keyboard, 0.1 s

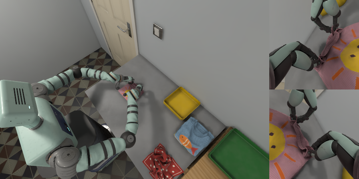R -58 944 492, 10 99 12, 36 -15 92, 0, tips 14 35 103, 15 48 105, 3 46 105. L -133 946 574, 16 98 10, -94 18 -30, 0, tips 14 -36 103, 16 -49 105, 3 -47 104. Base. Camera 983, -10 88 47, 99 11 0

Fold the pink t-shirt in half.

R> thumb -1 -10 3 index 0 7 2 middle 0 4 1 L> d1 r1 w1 thumb -1 11 3 index 0 -8 2 middle -1 -5 1
